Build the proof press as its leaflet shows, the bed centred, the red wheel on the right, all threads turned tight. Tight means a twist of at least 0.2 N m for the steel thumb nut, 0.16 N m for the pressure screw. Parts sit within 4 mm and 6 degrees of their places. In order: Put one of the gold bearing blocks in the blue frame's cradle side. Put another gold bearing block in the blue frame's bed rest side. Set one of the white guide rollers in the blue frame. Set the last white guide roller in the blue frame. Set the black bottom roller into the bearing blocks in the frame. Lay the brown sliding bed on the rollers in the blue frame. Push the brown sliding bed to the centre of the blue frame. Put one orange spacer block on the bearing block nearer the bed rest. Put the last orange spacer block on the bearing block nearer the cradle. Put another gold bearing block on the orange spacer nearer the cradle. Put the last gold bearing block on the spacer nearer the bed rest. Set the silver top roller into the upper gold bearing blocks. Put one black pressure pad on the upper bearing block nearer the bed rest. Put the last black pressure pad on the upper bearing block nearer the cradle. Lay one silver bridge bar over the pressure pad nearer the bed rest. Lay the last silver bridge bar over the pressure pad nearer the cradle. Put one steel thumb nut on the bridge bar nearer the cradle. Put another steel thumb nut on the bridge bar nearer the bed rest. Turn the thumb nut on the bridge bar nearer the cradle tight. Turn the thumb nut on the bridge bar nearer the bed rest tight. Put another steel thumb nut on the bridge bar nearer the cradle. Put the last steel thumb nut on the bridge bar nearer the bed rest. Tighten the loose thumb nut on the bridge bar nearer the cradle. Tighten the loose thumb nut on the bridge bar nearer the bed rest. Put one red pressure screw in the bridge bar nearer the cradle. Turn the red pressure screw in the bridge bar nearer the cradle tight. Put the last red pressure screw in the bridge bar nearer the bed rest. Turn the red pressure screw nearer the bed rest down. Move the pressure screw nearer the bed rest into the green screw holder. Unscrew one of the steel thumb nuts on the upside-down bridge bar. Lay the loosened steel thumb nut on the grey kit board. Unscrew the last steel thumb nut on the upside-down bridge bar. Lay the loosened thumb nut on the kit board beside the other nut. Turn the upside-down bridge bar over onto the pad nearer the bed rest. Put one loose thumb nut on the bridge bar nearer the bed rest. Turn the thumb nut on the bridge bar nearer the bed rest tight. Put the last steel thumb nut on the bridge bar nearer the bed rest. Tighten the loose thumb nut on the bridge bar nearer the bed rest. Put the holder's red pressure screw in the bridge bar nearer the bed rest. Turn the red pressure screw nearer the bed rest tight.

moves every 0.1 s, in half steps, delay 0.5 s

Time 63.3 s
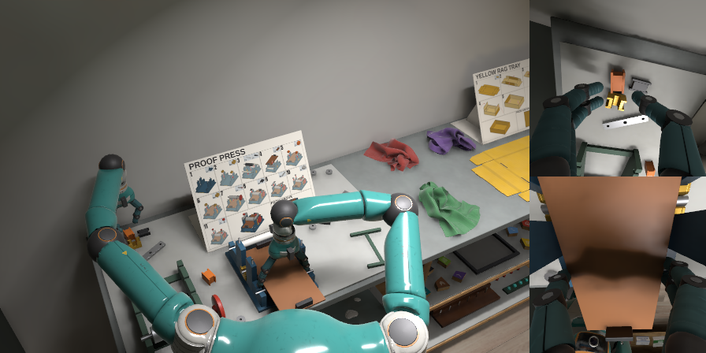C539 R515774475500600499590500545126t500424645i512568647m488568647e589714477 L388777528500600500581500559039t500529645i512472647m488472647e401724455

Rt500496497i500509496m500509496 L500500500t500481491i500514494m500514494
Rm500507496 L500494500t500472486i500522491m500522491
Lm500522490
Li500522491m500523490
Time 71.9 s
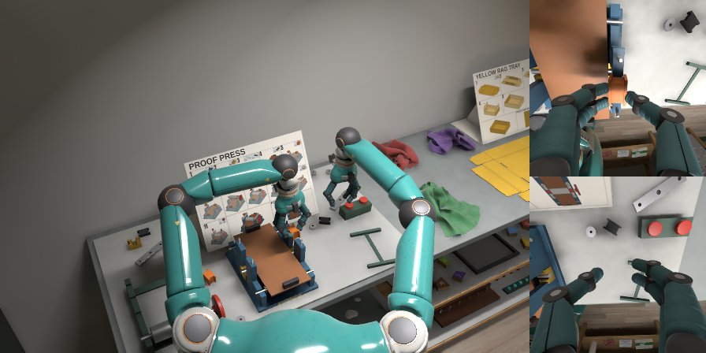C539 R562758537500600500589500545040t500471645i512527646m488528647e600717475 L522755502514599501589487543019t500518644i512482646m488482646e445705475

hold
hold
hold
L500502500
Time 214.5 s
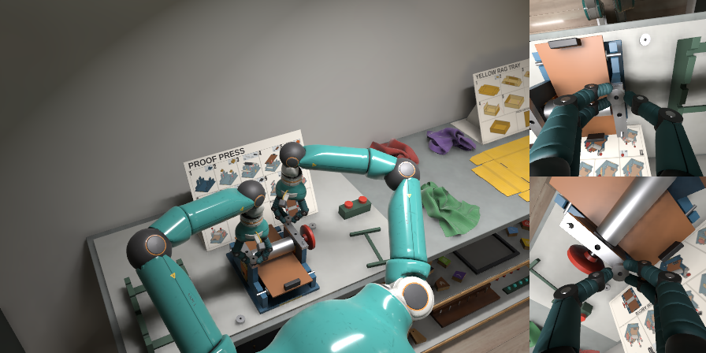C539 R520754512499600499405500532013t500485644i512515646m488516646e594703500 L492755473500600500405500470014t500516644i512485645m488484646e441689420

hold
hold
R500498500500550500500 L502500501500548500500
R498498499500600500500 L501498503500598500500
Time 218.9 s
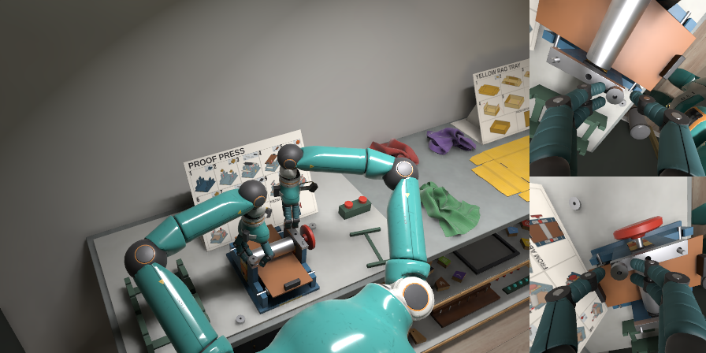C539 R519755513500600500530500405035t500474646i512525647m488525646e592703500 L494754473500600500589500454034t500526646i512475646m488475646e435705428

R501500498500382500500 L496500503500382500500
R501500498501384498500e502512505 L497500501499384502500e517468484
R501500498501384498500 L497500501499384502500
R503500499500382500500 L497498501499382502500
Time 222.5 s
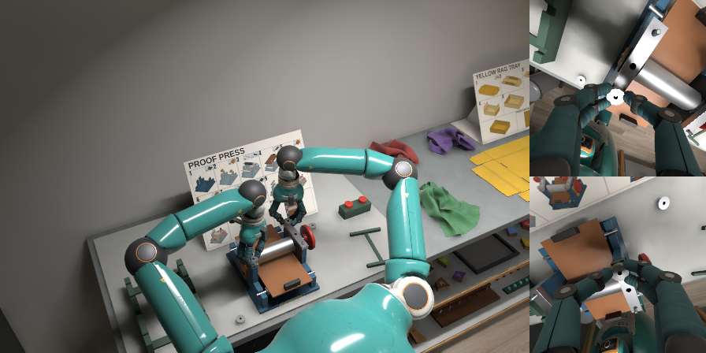C539 R518756512500600500600500505014t500485644i512515646m488516646e592703500 L493755474500600500566500575014t500515645i512484646m488484646e436704428

R504498500502618501500e502496496 L501498498501618498500
R503498499500616500500 L501498498501618498500
R503498499499616502500e502496496 L501498498500616500500e499518506
R504498497502616501500 L500498500500614500500e501494498
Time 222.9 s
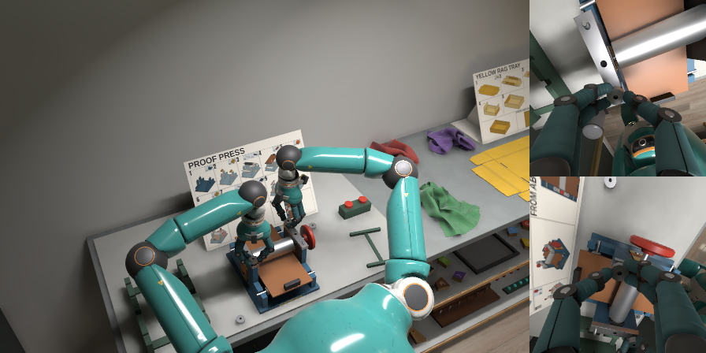C539 R519756513501600500566499425014t500485644i512515646m488516646e592700499 L493755473500600500600500495014t500515645i512484646m488484646e434711430

R504498497502614501500t500520490i500483493m500485494e504494497 L500498500500614500500t500483492i500513495m500514494
R502498496500614500500t500509497i500492498m500493498 L500498500501614498500t500492497i500506498m500506498
R502498496499614502500t500499500i500501500m500501500e502494496 L500498500499616497500t500501500i500499500m500499500
R501498498500582500500t500498500i500502500m500502500 L500498500500582500500t500501500i500498500m500498500
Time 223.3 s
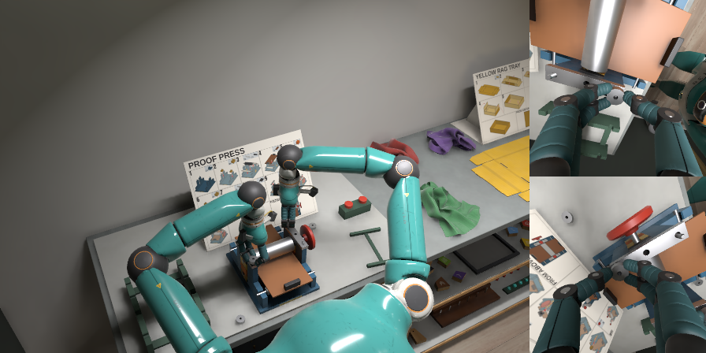C539 R519756513501600499483500401014t500485644i512515646m488516646e592699498 L493755473500600500558500419014t500515645i512484646m488484646e434716432

R503500499500534500500t500498500i500503500m500503500 L503498499500532500500t500502500i500497500m500497500
R500498500500472500500t500497500i500504500m500503500 L503498499500472500500t500503500i500496500m500496500e502464487
R499498502500418500500t500494500i500507500m500506500 L503498499499418502500t500507500i500494500m500493500
R501498503500390500500t500494500m500506500e499516511 L503498499499390502500t500508500i500494500m500493500e502462486
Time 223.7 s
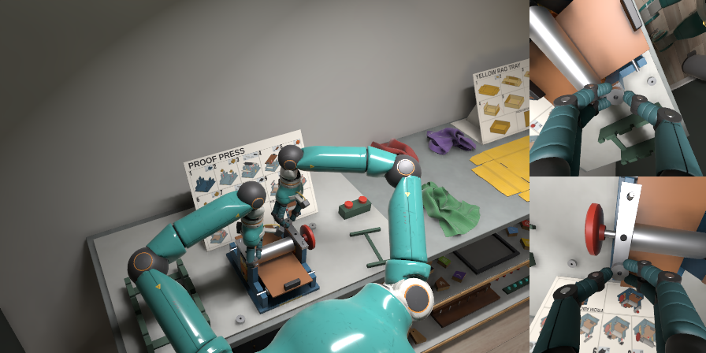C539 R519756512500600499414500449014t500484644i512516646m488516646e593698497 L492755473500600500476500403014t500516645i512484646m488484646e433718433

R499500502500382500500t500495500m500504500 L502500501500382500500t500505500m500496500
R497502501501382498500e498514510 L501500503500382500500
R497500501501382498500 L502500501500382500500
R497500501500382500500e498514510 L500500500500382500500e504470486
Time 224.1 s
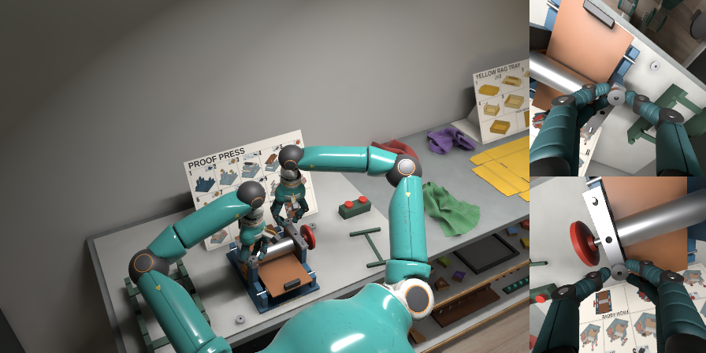C539 R519756512500600499404500474021t500481645i512519646m488520646e593698497 L493755473500600500451500413021t500519645i512481646m488480646e434717433

R497500501500382500500 L502500501500382500500
R498500499501384498500 L501498503500382500500
R498500499501384498500e497514507 L501500503500384500500e508472488
R498500499498384499500 L499500502500384500500
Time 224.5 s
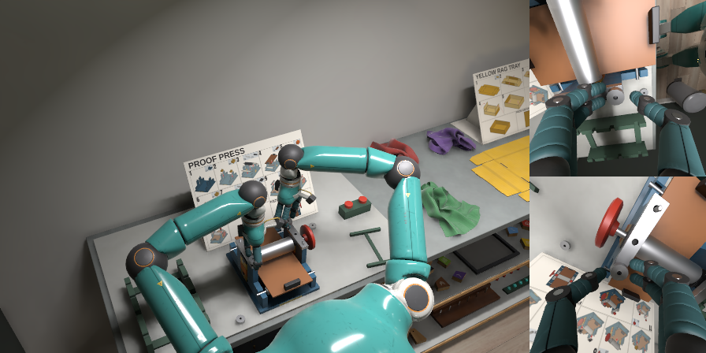C539 R519756512500600500468500405033t500475645i512524646m488525646e592701499 L493754473500600500545500411033t500526645i512476646m488475646e435709430

R499500497498386499500 L499500502500386500500
R499498497500386500500e499512506 L499500502499386502500
R499500497500384500500 L499500502499384502500
R501500498500384500500e501514507 L499498502500384500500
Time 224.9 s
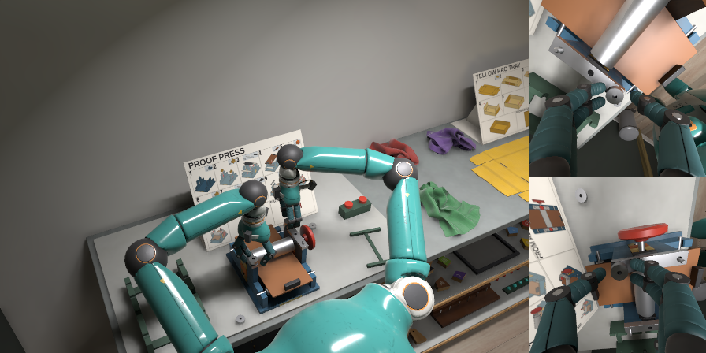C539 R519756513500600500544500410033t500475645i512525646m488525646e592703500 L494754473500600500595500469034t500526645i512475646m488475646e435704428

R501500498500382500500 L496498503500384500500
R501500498501382498500e501514507 L497500501500382500500
R501500498501382498500 L497500501499382502500
R504500497500382500500e505496498 L498500499499384502500
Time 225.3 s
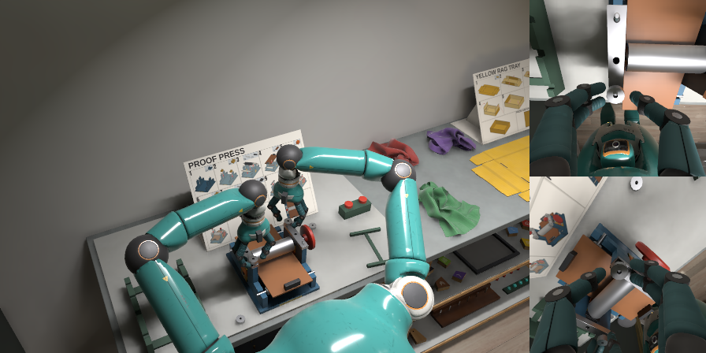C539 R518755512500600500597500476033t500475645i512525646m488525646e592706502 L493755474500600500585500553034t500526645i512475646m488475646e437699425

R503500499500384500500 L498500499500384500500
R503500499500384500500 L496500498502382501500
R502502501501382498500 L496500498499382502500
R502500501501382498500 L499500497500382500500e528464482
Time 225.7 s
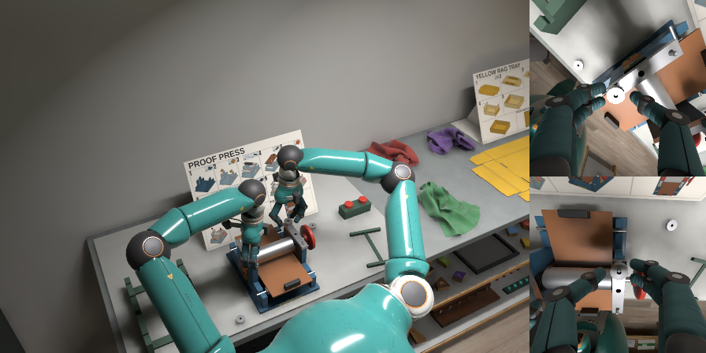C539 R519755512500600500579500561033t500475645i512525646m488525646e592709503 L493754474500600500512500599034t500526645i512475646m488475646e440693422

R502502501498382499500 L499502497500382500500
R502502501498382499500t500508500i500491500m500492500 L499502497500384500500t500491500i500508500m500509500
R501500503501384498500t500511500i500489500m500489500 L501502498499384502500t500489500i500511500m500512500
R501500503500414500500t500500501i500499500m500499500e498508504 L501498498500414500500t500495500i500504500m500504500
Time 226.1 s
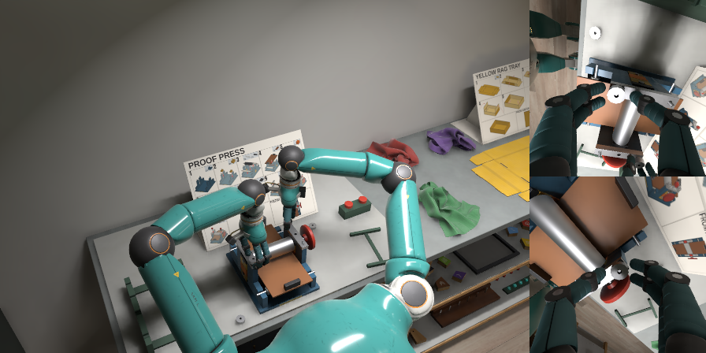C539 R519756511499600500502500600033t500475645i512525646m488525646e593709503 L492754474500600500430500572034t500526645i512475646m488475646e443686419

R502500501500460500500t500507498i500494498m500494498 L500498500500462500500t500492497i500505498m500506498
Rt500516493i500487495m500487495 Lt500484492i500511495m500511495
Rt500527486i500479491m500478491 L500500500500500500500t500476488i500519492m500519492
Ri500479491 Lt500475487i500521492m500520492
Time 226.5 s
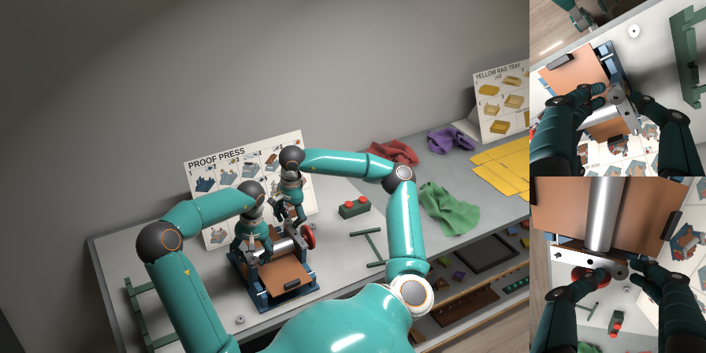C539 R519756511500600499423500564030t500476645i512523646m488524646e593710504 L492755473500600500400500490031t500524645i512476646m488476646e449679415

R500498500500532500500t500525487i500479491m500479491 L502498501500532500500t500475487i500521492m500520492e475522510
R499500497500580500500 L502500501500580500500t500481491i500516494m500515494e435566534
R496500498500608500500 L502500501501608498500t500482492i500514495m500513495e427586543
R498498499499616502500 L501498503501616498500t500479490i500516494m500515494
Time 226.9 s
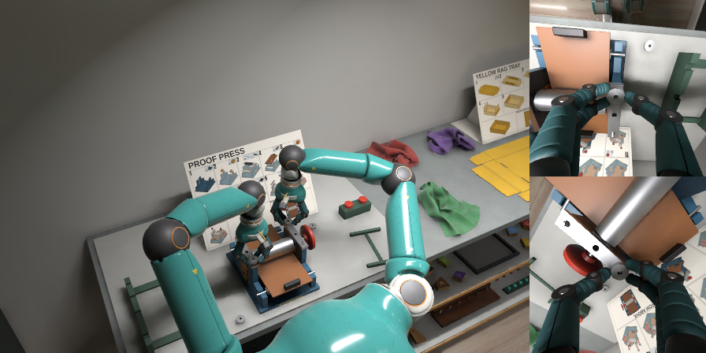C539 R520756512500600500404500529017t500483644i512517646m488518646e593711504 L492755473500600500412500453017t500516644i512482646m488483646e453676414

R498498499501618503500e500490496 L502498501500618500500t500476488i500518493m500518493
R498500499502618501500 L504500502500618500500t500478489i500518493m500516493
R498500499500618500500 L504500502500618500500t500482492i500514495m500513495
R497498501499618502500e498490495 L504498500500618500500t500480490i500516494m500515494
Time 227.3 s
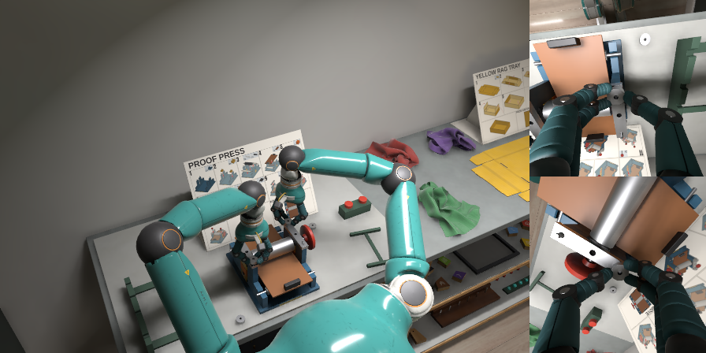C539 R520756512500600500417500555014t500485644i512516645m488516645e593710504 L492755473500600500402500479014t500516644i512484645m488485645e446683417

R497498501499618502500 L504498500500618500500t500477488i500518492m500517493
R497498501499618502500e498490495 L504500500500618500500t500476488i500519492
R499498502502616501500 L504498500500616500500e498516510
R499498502500614500500 L504498500500614500500
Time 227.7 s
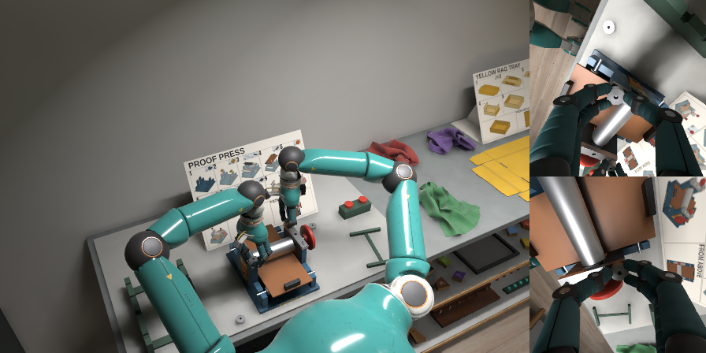C539 R519756511500600500490500600014t500485644i512515645m488516645e593707503 L492755474500600500422500563014t500516644i512484646m488485645e439694423

R499500502500614500500e498490495 L504498497501614498500t500477488e496520509
R501500503500616500500 L504498497499616497500t500480490i500517493m500516493
R501498503502618501500 L504498497500618500500t500478489i500518492m500517493
R501498503502618501500e501490494 L504498497500618500500e498524510
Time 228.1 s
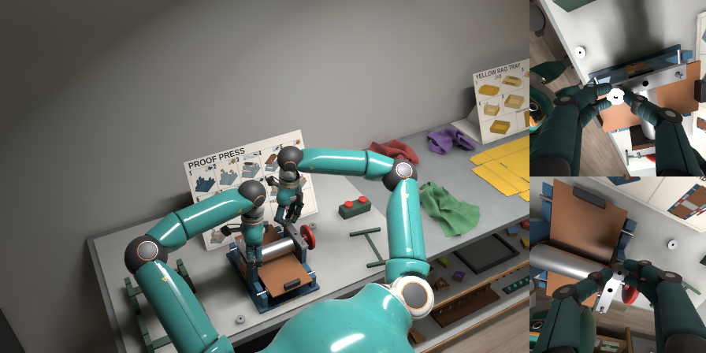C539 R519756512500600500572500570014t500485644i512515645m488516645e592705501 L493755474500600500501500600014t500515644i512484646m488485646e436701426

R504498502501616503500e503500499 L502498496501618498500
R504498502499618502500 L502498496501618498500
R504498502500618500500e502494496 L502498496500618500500
R504498500500618500500e503498499 L501498498500618500500t500481491i500516493m500515494
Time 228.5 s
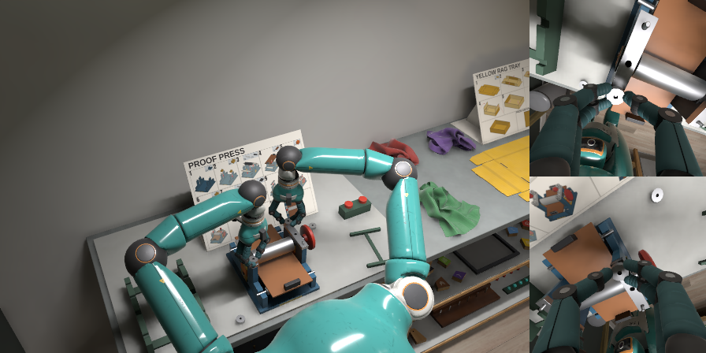C539 R518756512501600500599499490014t500485644i512515645m488516645e592702500 L493755474500600500577500564014t500515644i512484646m488485646e435706428

R504498500502618501500 L501498498501618498500t500482492i500515494m500514494
R503498499502618501500e503492495 L501498498501616498500t500481491i500516494m500515494e497518505
R504498497500616500500 L501498498500616500500t500478489i500518492m500517492e501494498
R504498497499614502500e504496497 L500498500500614500500
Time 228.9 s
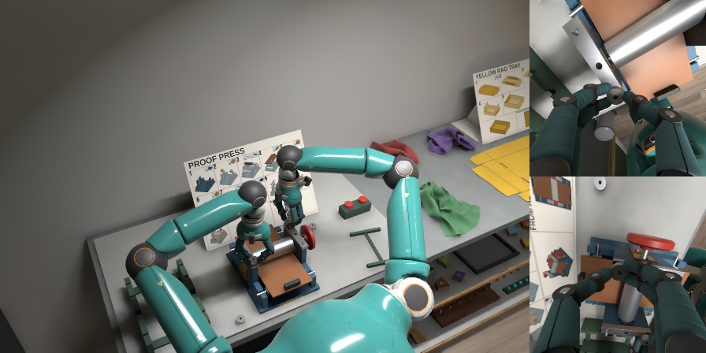C539 R519756513500600500554500416014t500485644i512515645m488516645e592700499 L493755473500600500598500480014t500515644i512484646m488485646e434712431

R504498497502612501500t500514494i500489496m500489496 L500498500501614498500t500488495i500510497m500510497
R502498496500614500500t500501500i500499500m500499500e503494495 L500498500500616500500t500499500i500501500m500501500
R502498496500594500500t500499500i500501500m500501500 L502498501500594500500t500501500i500498500m500498500
R503500499500550500500t500498500i500503500m500502500 L502498501498548499500t500502500i500497500m500497500
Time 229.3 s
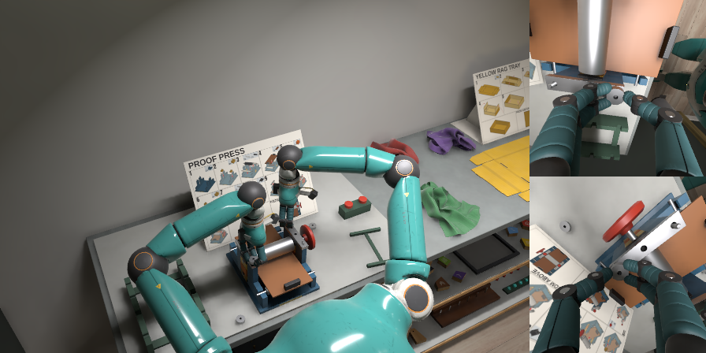C539 R519756513501600500468500405014t500485644i512515645m488516645e592699498 L493755473500600500546500411014t500515644i512484646m488484646e434717433

R500500500500492500500t500497500i500504500m500503500e503504504 L503498499500492500500t500503499i500496500m500496500e499474488
R499498502500432500500t500494500i500506500m500505500e502514510 L503498499500432500500t500506499i500494500m500494500e498452481
R501498503500394500500t500494500i500506500m500506500 L501498498500394500500t500507500i500495500m500493500
R499500502500384500500t500495501i500505501 L500500500500384500500t500505501i500496500m500495500
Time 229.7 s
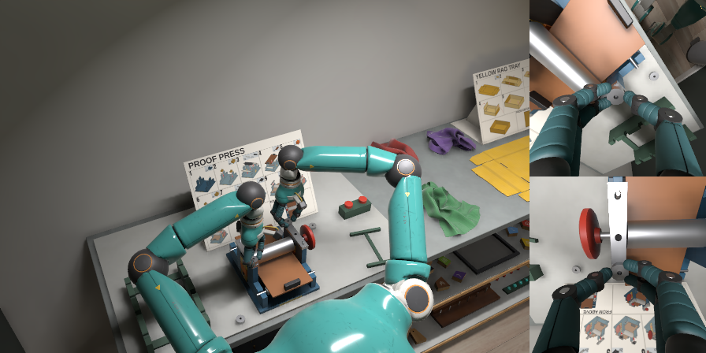C539 R519756512500600500407500463016t500483644i512516646m488516646e593698497 L492755473500600501461500408015t500516645i512483646m488484646e434720433

R497500501500384500500t500497501e498514510 L502500501499382502500e505470489
R497500501501382498500t500498501 L502500501497382501500
R499500502501382498500e496514509 L502498501500382500500
R496500500500382500500 L502500501500382500500
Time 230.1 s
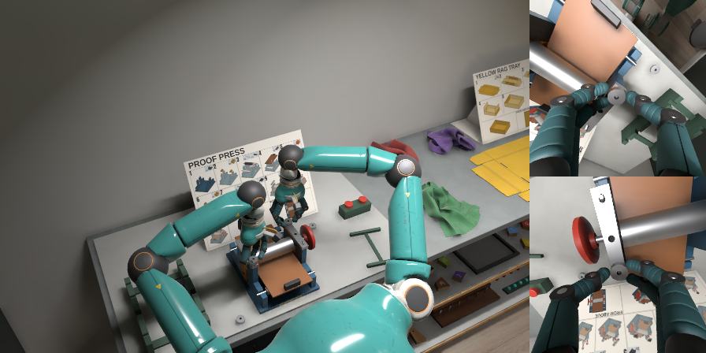C539 R519756512500600499408500461023t500480644i512520646m488520646e593698497 L493755473500600500463500407024t500521644i512479646m488480646e434716432

R498500499500382500500e498514510 L501500503500382500500e506470487
R498498499501382498500 L501500503500384500500
R498500499501384498500e497512507 L501500503499384502500
R499500497498386499500 L499502502499386502500
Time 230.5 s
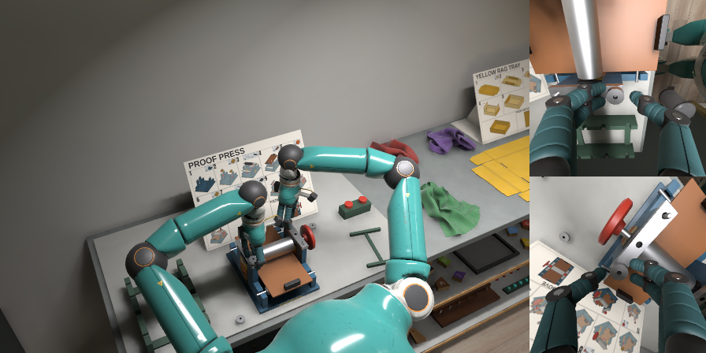C539 R519756513500600500472500404033t500475645i512525647m488525646e592701499 L493755473500600500549500413033t500526645i512476646m488475646e434710430

R499500497498386499500e499512506 L498500504502386501500
R499500497500386500500 L499498502502386501500
R499500497500384500500e499512506 L497498501500384500500
R501500498501382498500 L497500501500382500500
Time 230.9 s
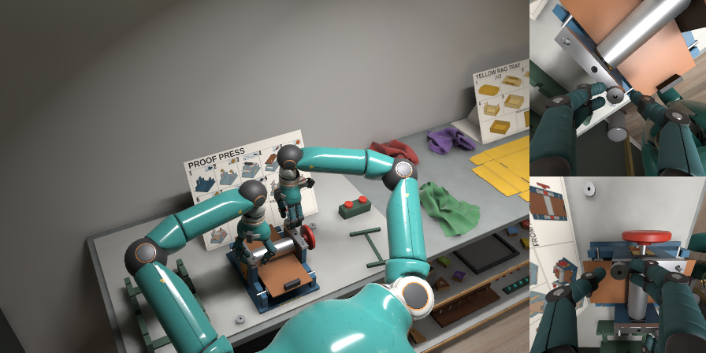C539 R519756513500600500558500418033t500474646i512525647m488525646e592704501 L494754473500600500599500484033t500526645i512476646m488475646e436704427

R501500498501382498500e502512505 L497500501500382500500
R501500498500382500500 L498500499500382500500
R503500499500382500500 L497500501499382502500
R503500499500384500500 L498500499499384502500
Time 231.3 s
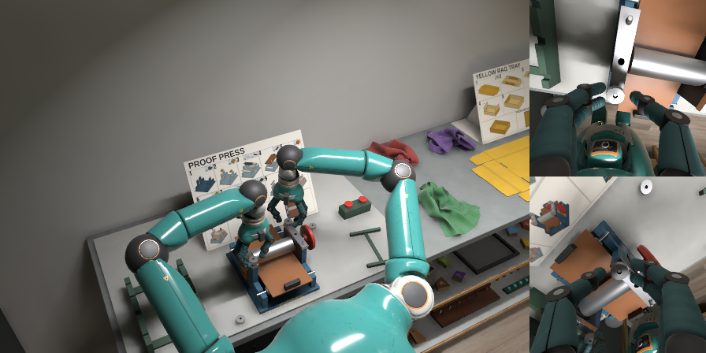C539 R518756512500600500600500491033t500474646i512525647m488525646e592706502 L493755474500600500576500565033t500526645i512476646m488475646e438698425

R503500499500384500500 L498500499500384500500e519466483
R503500499501382498500 L496500498500382500500
R504500502501382498500 L497500496500382500500
R502502501499382497500 L499502497500382500500
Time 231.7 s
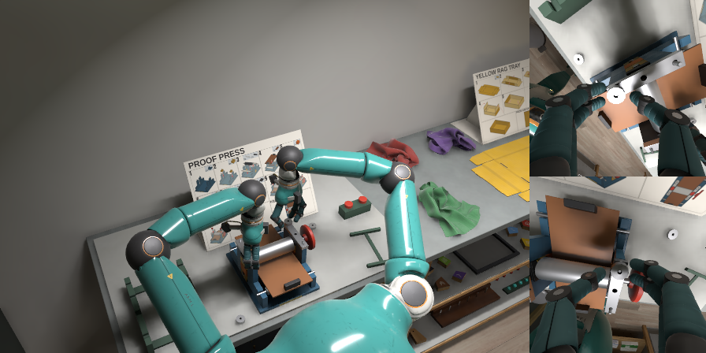C539 R518756512500600500569500573033t500474646i512525647m488525646e592709503 L493755474500600500496500600033t500526645i512476646m488475646e440692422

R502502501498382499500t500507500i500493500m500494501 L501502498500382500500t500494500i500506500m500506500e533466482
R501502503500382500500t500511500i500489500m500489501 L501500498500384500500t500489500i500511500m500511500
R501500503500402500500t500508500i500493500m500492500 L501498498500402500500t500494500i500505500m500505500
R500498500500446500500t500507498i500494498m500495498 L498500499500446500500t500490497i500507498m500507498
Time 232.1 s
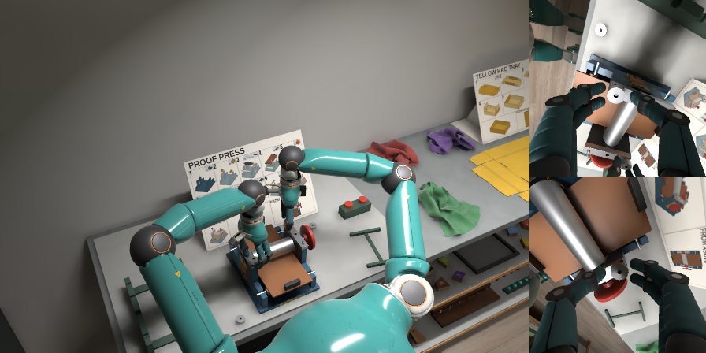C539 R519756511499600500487499599033t500474646i512525647m488525646e593709504 L492754474500600500420500560033t500526645i512476646m488475646e444685418

Rt500515493i500487495m500490495 Lt500481491i500514495m500514495
Rt500522489i500481492m500483493 L500500500t500472485i500522491m500521491
Rt500522489m500483493 Lt500475487i500522491
Rt500517492i500486494m500487495 Lt500474487i500522491m500520492
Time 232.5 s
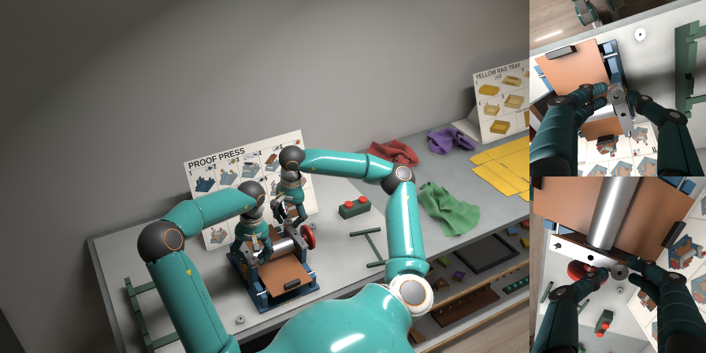C539 R520756512499600500414500551024t500480646i512520647m488521647e593711504 L492755473500600500403500475024t500521645i512480646m488479646e450678415

Rt500515493i500488495m500489496 Lt500475487m500519492
Li500521491
R500496500
hold
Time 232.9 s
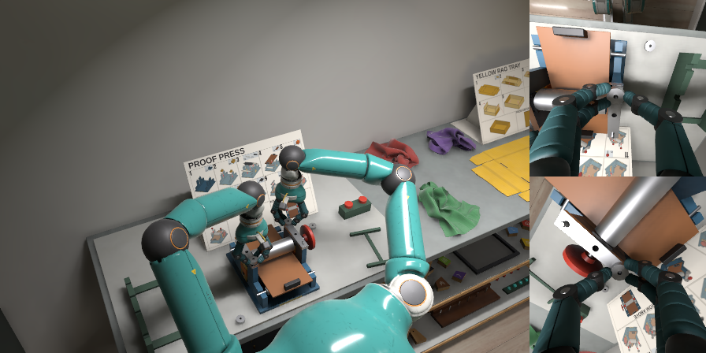C539 R520756512499600499405500530016t500484645i512516646m488517646e593711504 L492755473500600500412500453015t500516644i512483646m488484645e452677414

hold
R499496497500550500500 L502500501500550500500e458540522
R499496497500600500500 L502500501500600500500t500476488i500520492m500518493e427580543
R496498498500616500500t500516493i500486495m500488496 L501500503500616500500e436584543
R498496499502616501500t500515493i500488495m500489496 L502500501500618500500
R498496499501618503500t500518492i500486495m500487495e498490495 L504500502500618500500
R496498498499618502500t500517493i500487495m500488496 L504500502500618500500
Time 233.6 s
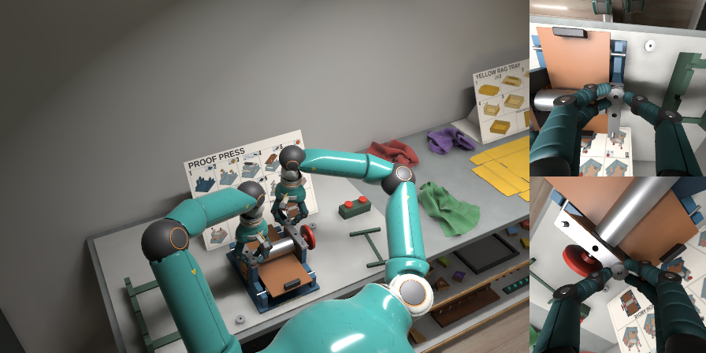C539 R520756512499600499405500530015t500484645i512516646m488516646e593711504 L492755473500600500412500453014t500515644i512484646m488485645e452677414

R498496499499618502500t500518492i500486495m500487495 L504500502500618500500t500477489i500518492m500516493
R497496501500618500500t500516493i500487495m500488496e496488494 L504500500500618500500
R497498501500616500500t500517492i500486494m500487495 L504500500500616500500t500478489e493526514
R497498501502614501500m500488495 L504500500500614500500e495514506
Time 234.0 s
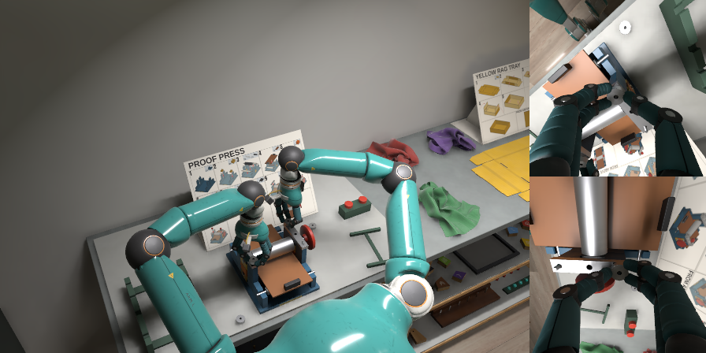C539 R519756512500600500456500590015t500484645i512516646m488516646e593708503 L492755474500600500405500532014t500516644i512484646m488485645e439692421

R499498502502614501500t500519491i500485494m500486495 L504500500501614498500
R499496502499616502500t500521490i500483493m500484494e498490495 L504500500499616497500e495520511
R499496502499618502500t500516493i500487495m500488496 L505498498500618500500
R501498503500618500500t500514494i500488495m500490496 L505498498500618500500
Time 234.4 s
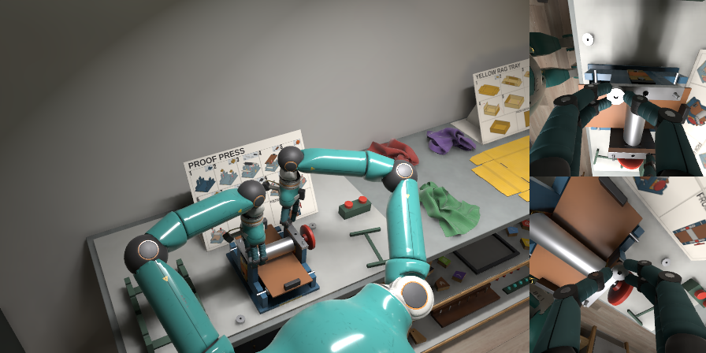C539 R519756511500600500543500590015t500484645i512516646m488516646e592706502 L492755474500600500466500594014t500516644i512484646m488485646e437700425

R501496503502618501500m500489496e499490493 L504500497501618498500
R501496503502618501500t500514494m500490496e501498498 L504500497501618498500
R502496501499616502500e500500500 L504498497500618500500
R502498501499616502500 L502498496500618500500
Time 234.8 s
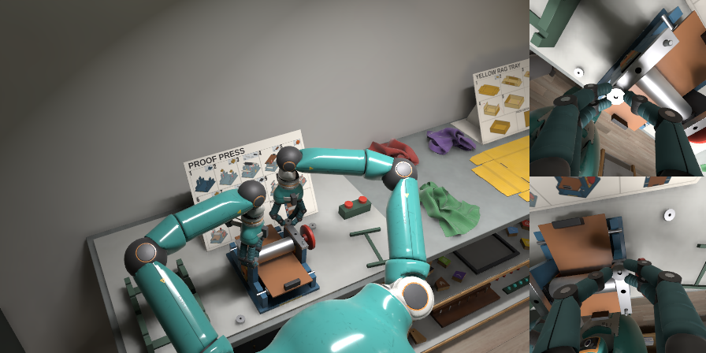C539 R518756512500600500597500525015t500485645i512516646m488516646e592703500 L493755474500600500550500587014t500516644i512484646m488485646e436704427

R504498502500618500500e502494496 L502498496501618498500e497522507
R503496499500618500500 L501498498501618498500
R503496499500618500500e502494496 L501498498500618500500
R503496499502618501500 L501498498500618500500e498502499
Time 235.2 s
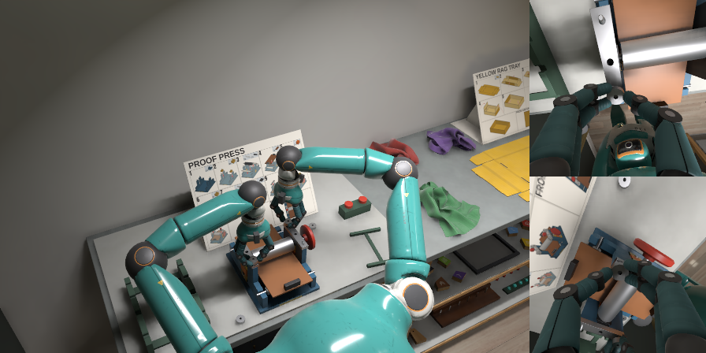C539 R518756512501600500573500432015t500484645i512516646m488517646e592701499 L493755473500600500600500504014t500515644i512484646m488485646e435711431

R504498497500618500500e503494495 L501498498501618498500
R504496497500618500500t500511495i500491496m500492497e503492495 L501498498501616498500t500482492i500515494m500514495e498512504
R502496496500616500500t500504498i500497499m500497499e503492495 L500498500500616500500t500493497i500506498m500505498e500498500
R502498496502610501500t500499500i500501500m500501500e502494496 L500498500500612500500t500501500i500499500m500499500e501494498
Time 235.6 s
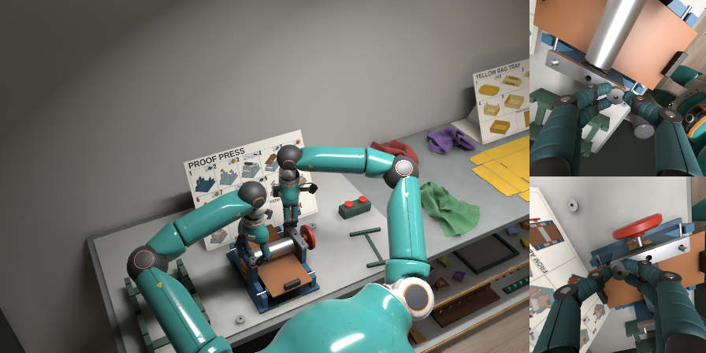C539 R519756513500600499504499400015t500484645i512516646m488517646e592700498 L493755473500600500574500432014t500516644i512484646m488485646e434715432

R501498498500574500500t500498500i500502500m500502500 L500498500500574500500t500502500i500498500m500498500
R500498500500526500500t500497500i500504500m500503500 Lt500502500i500497500m500497500
R500498500500470500500t500496500i500504500m500504500 L503500499500468500500t500503500i500496500m500496500e501484494
R502498501500422500500t500493500i500507500m500506500 L503498499500418500500t500507500i500494500m500493500e501458483
